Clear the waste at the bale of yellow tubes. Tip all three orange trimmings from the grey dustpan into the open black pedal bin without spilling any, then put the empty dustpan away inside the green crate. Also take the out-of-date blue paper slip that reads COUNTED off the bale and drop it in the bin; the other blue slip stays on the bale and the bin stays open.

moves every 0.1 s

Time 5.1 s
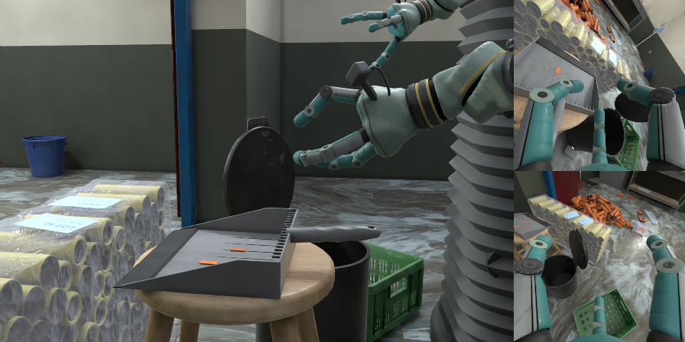C511 R565484575411542480491527596142t500418647i571541647m429541647e673418599 L519529426416539539475410535059t500539646i532482646m468482646e590486339

L502528493509475487500
L502526493509476488500
L502524494508479489500
L501519495506483491500
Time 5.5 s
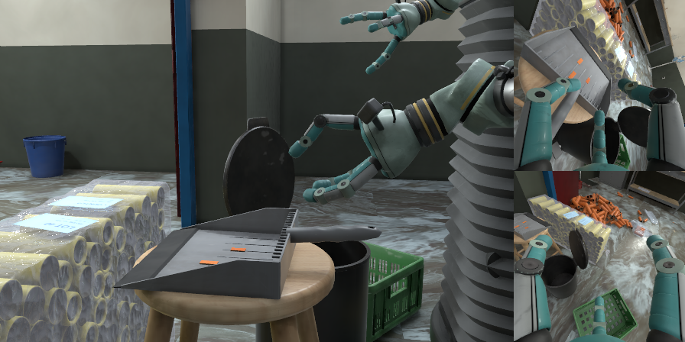C511 R565484575411542480491527596142t500418647i571541647m429541647e673418599 L520539424415548520454412515063t500540647i534480646m466480646e592497346

L501514496504488493500
L501507498503492496500
L501503498
hold
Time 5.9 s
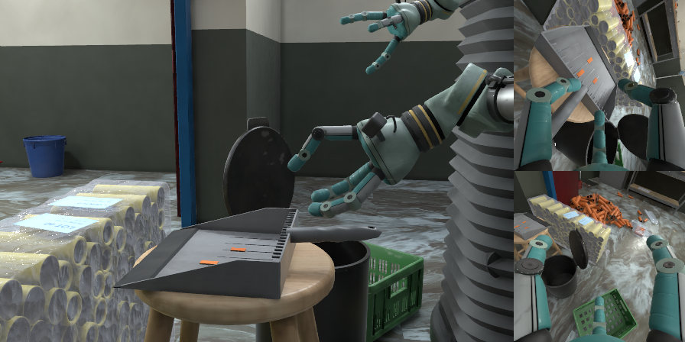C511 R565484575411542480491527596142t500418647i571541647m429541647e673418599 L520542423416552514449414508063t500540647i534480646m466480646e592501349

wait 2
L500499500
L500500500
L499502500
L499506500
L497512500
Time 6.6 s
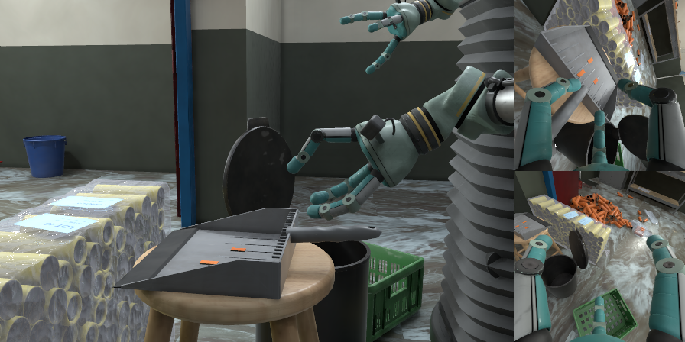C511 R565484575411542480491527596142t500418647i571541647m429541647e673418599 L519544423415552513449414508063t500540647i534480646m466480646e592501350

L497518501
L495522500
L496523501
L496520501
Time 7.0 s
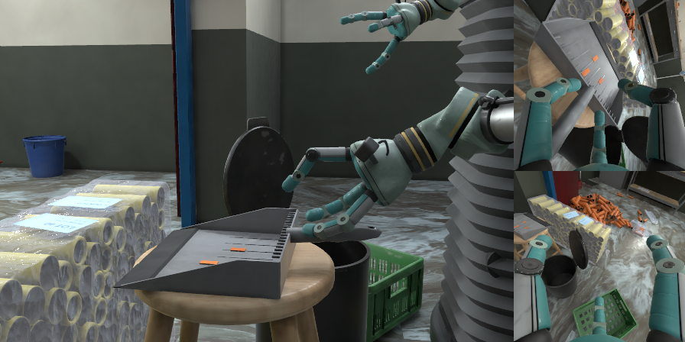C511 R565484575411542480491527596142t500418647i571541647m429541647e673418599 L518551423415552513449414508063t500540647i534480646m466480646e593504352

L497516500
L498510500
L499506500
hold
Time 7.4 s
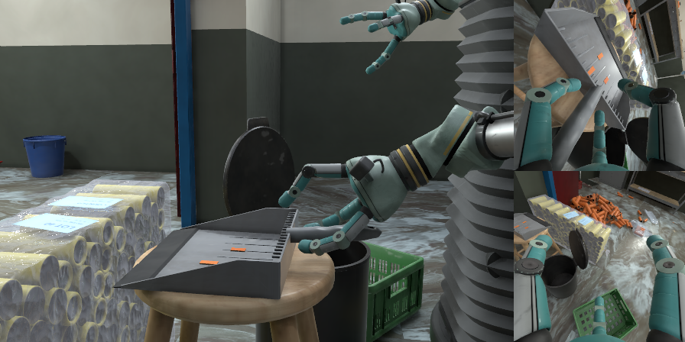C511 R565484575411542480491527596142t500418647i571541647m429541647e673418599 L517556424415552513449414508063t500540647i534480646m466480646e593505354

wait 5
L501498499
hold
L501498499
hold
hold
Lt500485501i492504502m508504502
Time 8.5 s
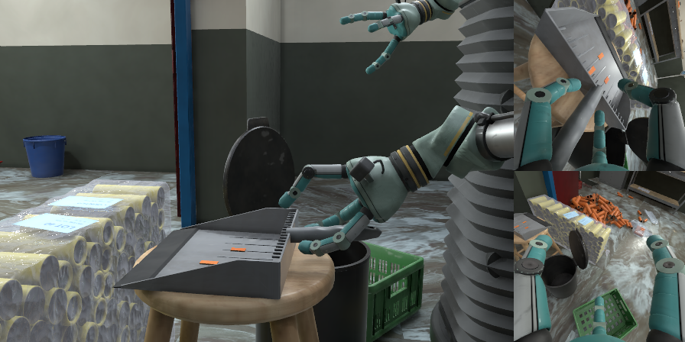C511 R565484575411542480491527596142t500418647i571541647m429541647e673418599 L517556423416552513449414508063t500540647i534480646m466480646e593505354

Li493504503m507504503
Lt500484500i492504502m508504502
Lt500490499i490506500m510506500
Li488507498m512507498
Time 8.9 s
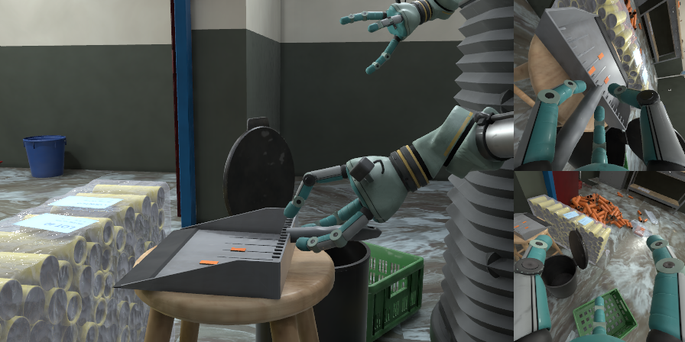C511 R565484575411542480491527596142t500418647i571541647m429541647e673418599 L517556423416552513449414508039t500522647i526485649m474485649e593505353

Li488507498m512507498
Li491505498
Li492505498m505503499
Li489506497m508504498
Li487507496m512505496
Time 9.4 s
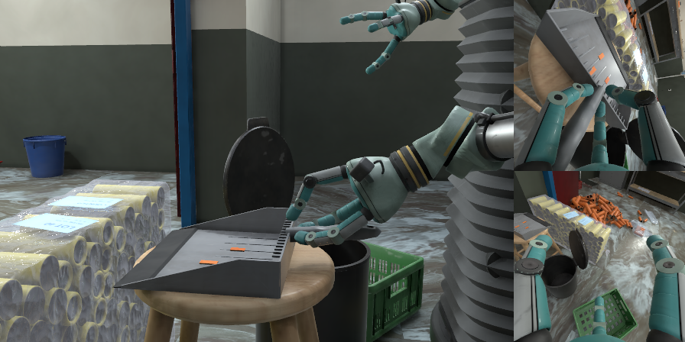C511 R565484575411542480491527596142t500418647i571541647m429541647e673418599 L517556423416552513449414508022t500519647i516492648m482492648e593505354

Li486507494m515506494
Li484506492m518505493
Li483504492m520503491
L500498499i483501492m521500491
L500496499
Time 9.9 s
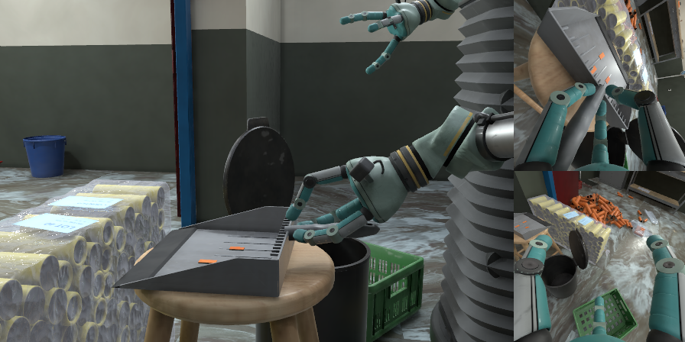C511 R565484575411542480491527596142t500418647i571541647m429541647e673418599 L517556423416552513449414508020t500519647i517493648m484493648e593505354

L501494499500500502500
L502490499501500504500
L503487499501500505500
L502484499501500506500
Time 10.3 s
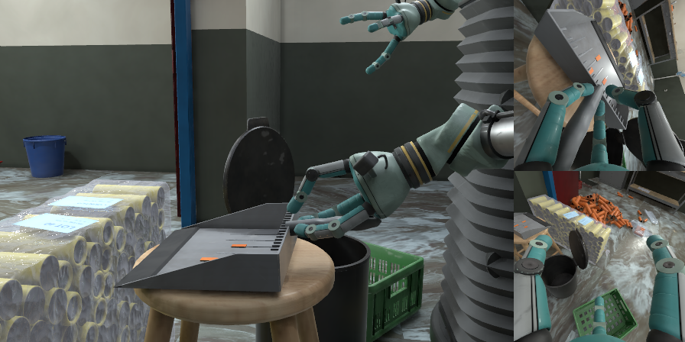C511 R565484575411542480491527596142t500418647i571541647m429541647e673418599 L517553423414548514452412507021t500519647i517491648m485491648e594505353

L502483500501500507500
L502486500501500506500
L502489499501500505500
hold
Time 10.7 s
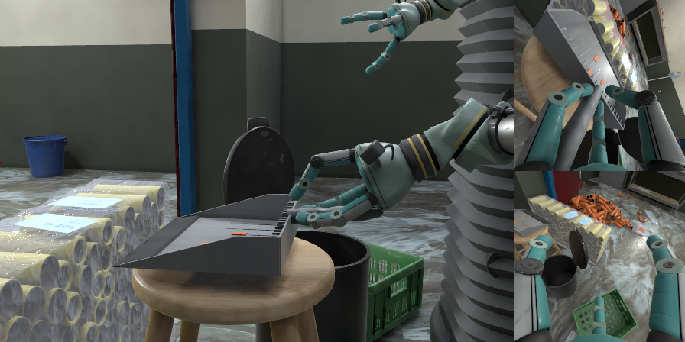C511 R565484575411542480491527596142t500418647i571541647m429541647e673418599 L518548423411543514457410507022t500519647i518490648m485489648e595505352

hold
hold
hold
L503498502501502501500
L506498504501505501500
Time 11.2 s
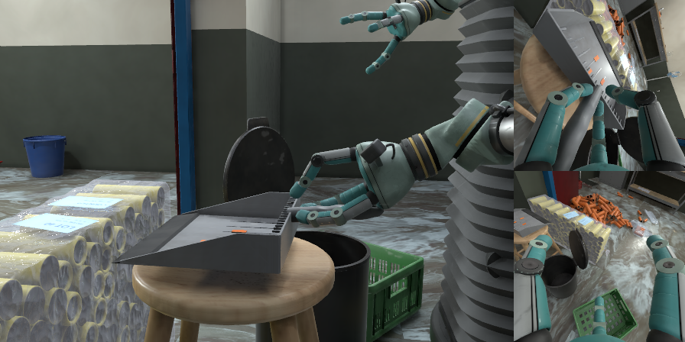C511 R565484575411542480491527596142t500418647i571541647m429541647e673418599 L518548424411543515458410507022t500519647i518490648m485489648e595505352

L512497508501510500500
L517496512501514499500
L523494517501518498500
L527492519500521498500
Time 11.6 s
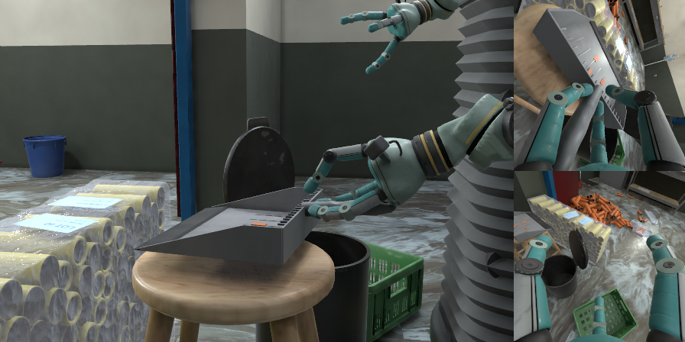C511 R565484575411542480491527596142t500418647i571541647m429541647e673418599 L524547429416545531457410513022t500519647i518490648m485489648e595501348

L529490520500523498500
L529489520499524498500
L529490521499524498500
L528492521499524498500
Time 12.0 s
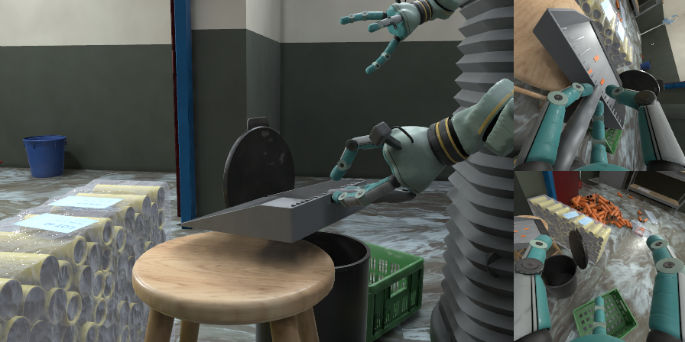C511 R565484575411542480491527596142t500418647i571541647m429541647e673418599 L535544437430548553460412527022t500519647i518490648m485489648e593493342

L528495522499524498500
L528498523499524499500
L529502524498525499500
L528506524498524499500
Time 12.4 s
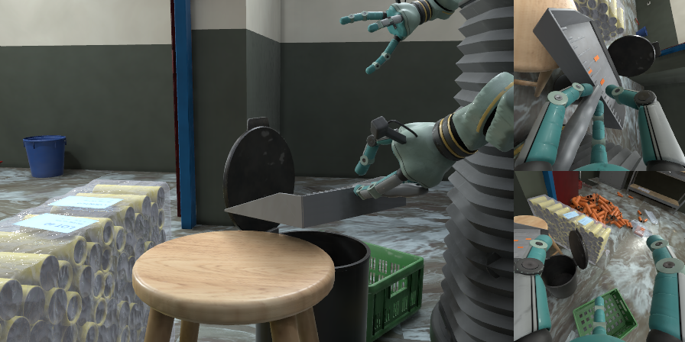C511 R565484575411542480491527596142t500418647i571541647m429541647e673418599 L545545446449551569468414540022t500519647i518490648m485489648e588488341

L525508524497522498500
L520509525495519497500
L513505524492514496500
L506502522490510495500
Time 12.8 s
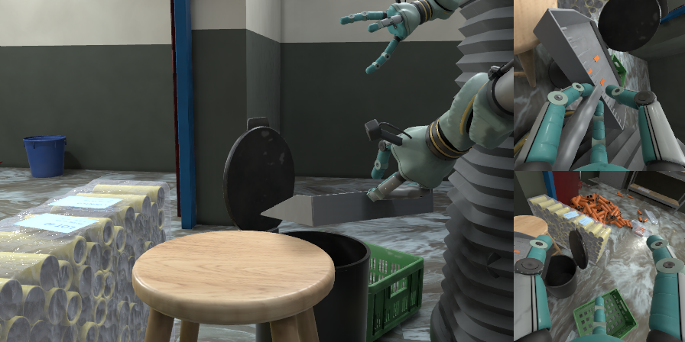C511 R565484575411542480491527596142t500418647i571541647m429541647e673418599 L552548455467558575475419552022t500519647i518490648m485489648e578485346

L500497520487505494500
L496493519485502493500
L494490518485500493500
L493489517485500494500
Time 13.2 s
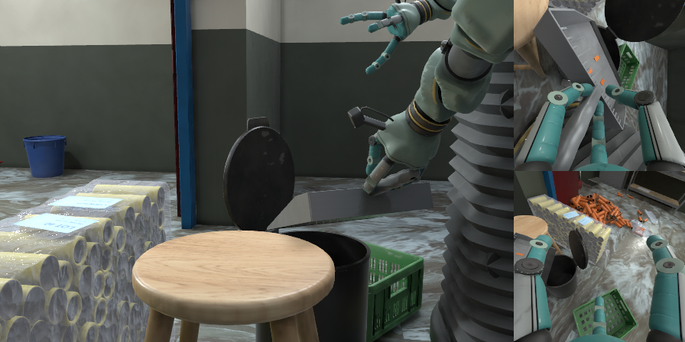C511 R565484575411542480491527596142t500418647i571541647m429541647e673418599 L551547461475573564470431566022t500519647i518490648m485489648e562476358

L493489517486500495500
L493488518487500495500
L493488519488500495500
L492487519488500495500
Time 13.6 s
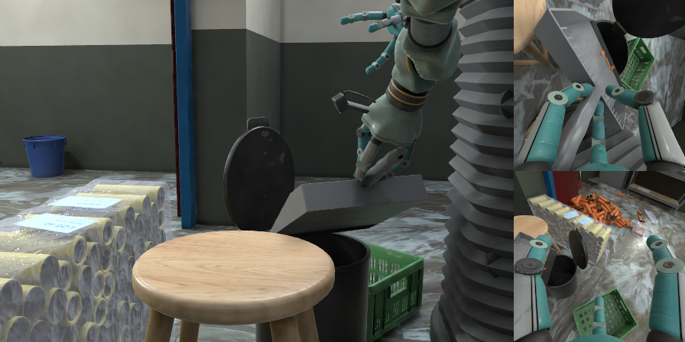C511 R565484575411542480491527596142t500418647i571541647m429541647e673418599 L548544467480584551466445577022t500519647i518490648m485489648e549466373

L492486520488500495500
L492486520488500495500
L493486519489500495500
L493487517490500496500
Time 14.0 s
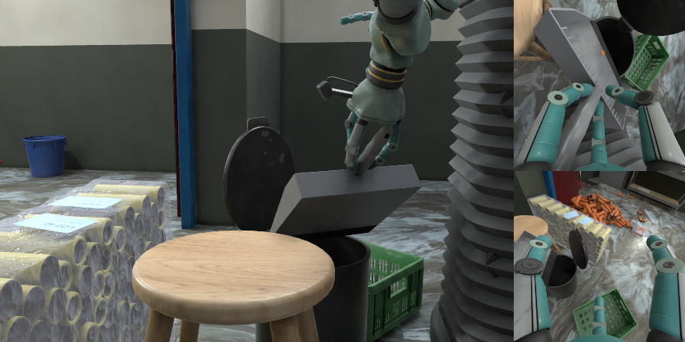C511 R565484575411542480491527596142t500418647i571541647m429541647e673418599 L546540474486591538463460584022t500519647i518490648m485489648e542454390

L495489512493500497500
L497492508495500498500
L499495504
hold
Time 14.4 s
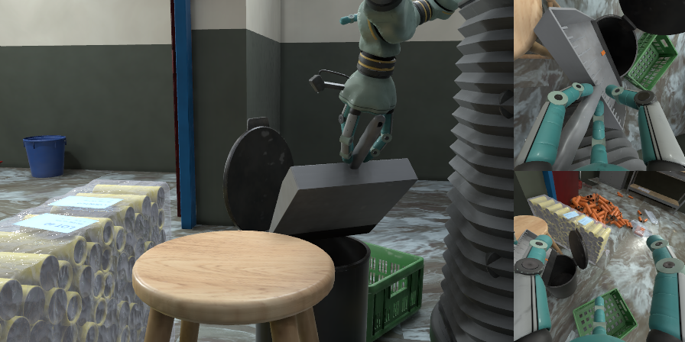C511 R565484575411542480491527596142t500418647i571541647m429541647e673418599 L544538477488594532462466586022t500519647i518491648m485489648e540447399

hold
hold
L500497502499500499500
L498495505497500499500
L495492512494500498500
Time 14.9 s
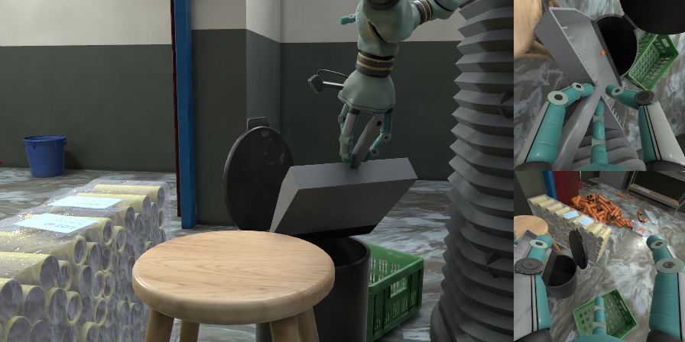C511 R565484575411542480491527596142t500418647i571541647m429541647e673418599 L544538478489595531462468587022t500519647i518491648m485489648e539446401

L493490517492500497500
L491488523489500495500
L489486526487500495500
L489486526487500495500
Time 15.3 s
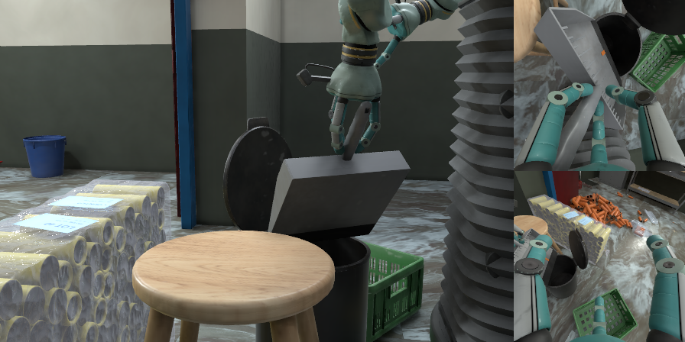C511 R565484575411542480491527596142t500418647i571541647m429541647e673418599 L541535485494598518460481590022t500519647i518491648m485489648e539438415

L491488523489500495500
L494491517492500496500
L497494512495500497500
L499496506497500499500
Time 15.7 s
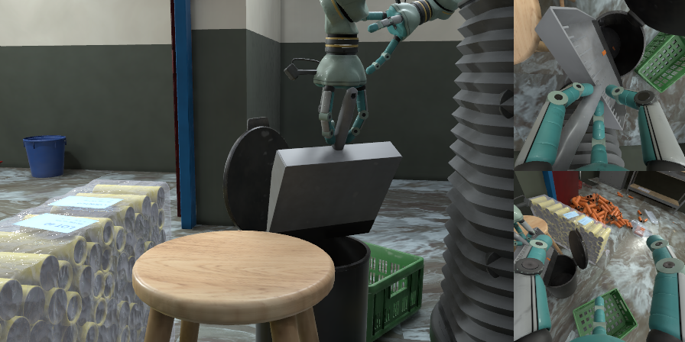C511 R565484575411542480491527596142t500418647i571541647m429541647e673418599 L538532492499600507460494591022t500519647i518491648m485489648e541436427

hold
hold
hold
L500498501499499500500
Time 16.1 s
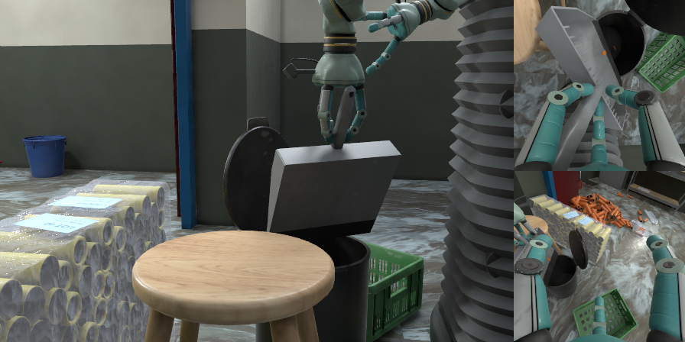C511 R565484575411542480491527596142t500418647i571541647m429541647e673418599 L538532492499600505460495591022t500519647i518491648m485489648e542436429

L498497504496499499500
L496496510493499498500
L494496515490498496500
L493495520486498495500
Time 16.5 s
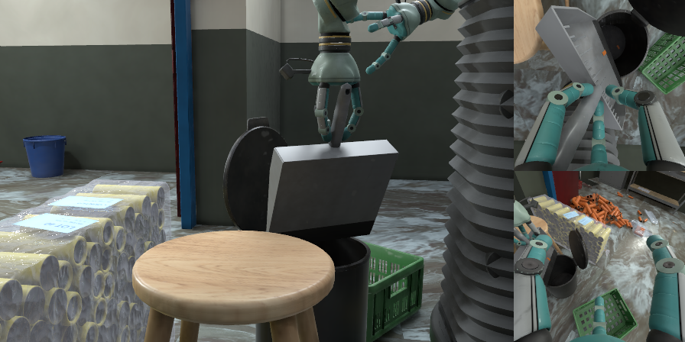C511 R565484575411542480491527596142t500418647i571541647m429541647e673418599 L537531495502600498459503591022t500519647i518491648m485490648e543438435

Re500502501 L493495522484497495500e521524552
L493494522485497495500e524529552
L494495519487498495500e527532547
L495495513490498497500e525527540
